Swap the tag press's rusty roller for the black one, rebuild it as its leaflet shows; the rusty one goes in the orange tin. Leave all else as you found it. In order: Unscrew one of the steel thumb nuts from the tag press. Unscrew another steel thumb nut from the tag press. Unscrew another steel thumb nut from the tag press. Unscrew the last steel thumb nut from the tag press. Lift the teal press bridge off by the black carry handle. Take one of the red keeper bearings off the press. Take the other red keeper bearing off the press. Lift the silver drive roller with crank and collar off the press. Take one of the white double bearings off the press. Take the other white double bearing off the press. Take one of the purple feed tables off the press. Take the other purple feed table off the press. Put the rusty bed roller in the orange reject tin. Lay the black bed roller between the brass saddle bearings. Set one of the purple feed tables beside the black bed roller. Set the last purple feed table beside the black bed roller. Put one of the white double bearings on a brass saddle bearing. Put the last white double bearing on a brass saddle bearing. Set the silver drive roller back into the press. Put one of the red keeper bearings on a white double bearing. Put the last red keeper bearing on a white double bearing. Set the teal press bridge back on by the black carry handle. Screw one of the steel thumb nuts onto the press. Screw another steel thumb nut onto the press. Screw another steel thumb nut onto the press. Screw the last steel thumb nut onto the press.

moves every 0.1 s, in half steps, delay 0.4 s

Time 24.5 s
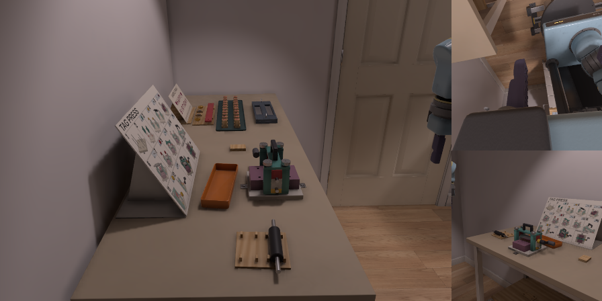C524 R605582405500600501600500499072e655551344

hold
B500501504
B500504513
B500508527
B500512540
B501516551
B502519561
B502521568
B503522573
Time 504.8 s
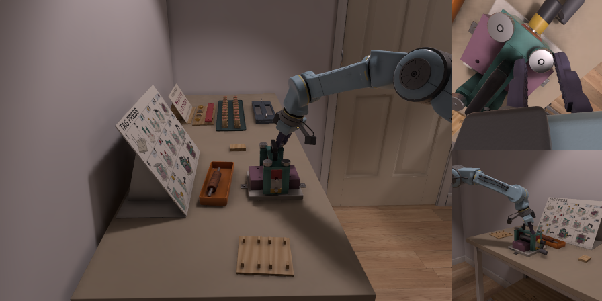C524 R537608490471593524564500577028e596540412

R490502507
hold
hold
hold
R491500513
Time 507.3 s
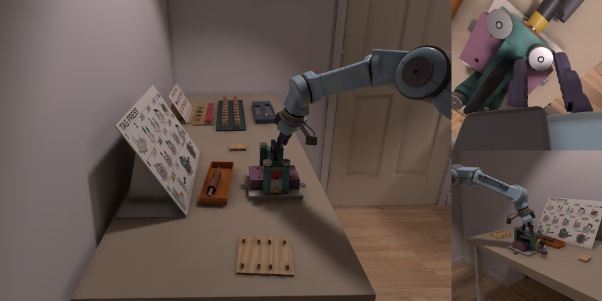C524 R538608489471593524564500577028e595541413

R470502526
R480502505
R500500482
R523498469
R539498465
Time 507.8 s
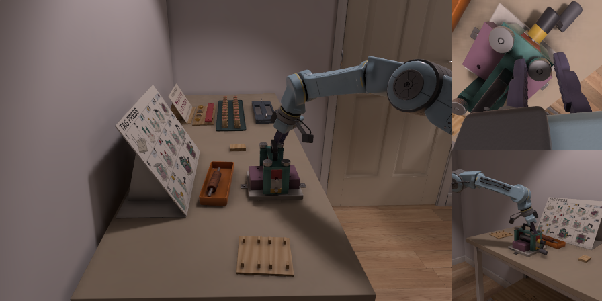C524 R535608493471593523564501577028e593547414

R532498478
R519498502
R495500522
R473502531
R465502537
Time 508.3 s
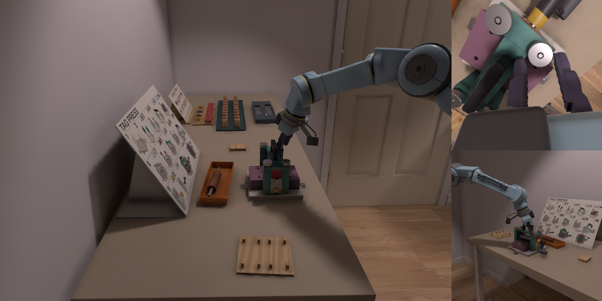C524 R537609490471593524564500577028e596540412

R473502522
R483504502
R506502479
R529498468
R539498465
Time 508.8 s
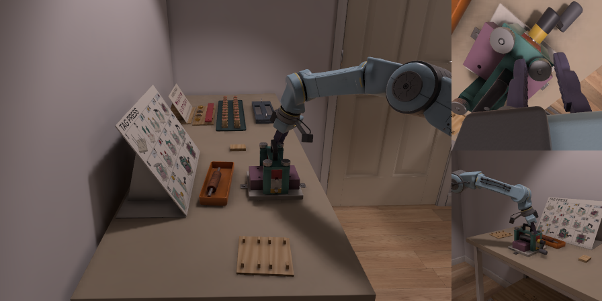C524 R534608493471593523564501577028e593548414

R530498483
R512498507
R488500526
R467502534
R457502539
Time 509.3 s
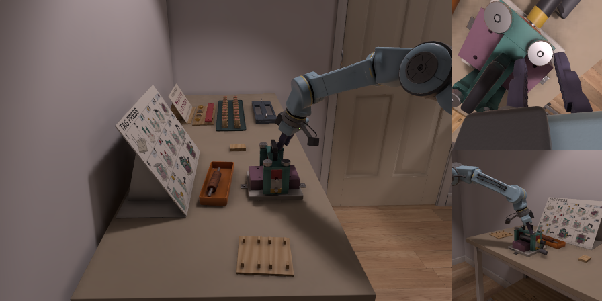C524 R538609489471592525564500577028e597539412

R471506519
R492500493
R514498473
R534500465
R537498471
